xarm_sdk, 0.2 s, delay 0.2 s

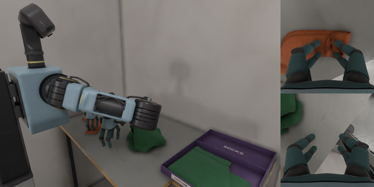R 288 -139 116, 0 0 -100, -91 -42 0, 59, tips 19 -38 131, 19 37 131, -19 37 131, -19 -37 131. L 375 230 26, 3 2 -100, -77 -64 -4, 34, tips 19 25 131, 19 -25 131, -19 -25 131, -19 25 131. Base. Camera -105 -785 574, 66 70 -27, 72 -69 -3
right.set_servo_cartesian([288.5, -139.4, 115.7, -179.8, 0.2, -65.2])
right.set_gripper_position(447)
right.move_thumb(18.8, -37.5, 131.0)
right.move_index(18.6, 37.3, 131.2)
right.move_middle(-18.6, 37.4, 131.0)
right.move_ring(-18.6, -37.4, 131.1)
left.set_servo_cartesian([374.9, 230.1, 25.7, -177.8, -0.1, -50.0])
left.set_gripper_position(257)
left.move_thumb(18.6, 25.2, 131.1)
left.move_index(18.6, -24.8, 131.3)
left.move_middle(-18.6, -24.7, 131.3)
left.move_ring(-18.6, 25.2, 131.1)
base.move(0.0, 0.0, 0.0)

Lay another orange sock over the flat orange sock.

right.set_servo_cartesian([288.5, -139.2, 115.6, -179.8, 0.2, -65.2])
right.set_gripper_position(451)
right.move_thumb(18.8, -37.4, 131.1)
right.move_index(18.6, 37.7, 131.2)
right.move_middle(-18.6, 37.5, 131.1)
right.move_ring(-18.6, -37.1, 131.1)
left.set_servo_cartesian([372.8, 229.1, 43.1, -176.7, 0.1, -50.6])
left.set_gripper_position(294)
left.move_thumb(18.6, 28.3, 131.1)
left.move_index(18.6, -27.9, 131.3)
left.move_middle(-18.6, -27.8, 131.3)
left.move_ring(-18.6, 28.2, 131.1)
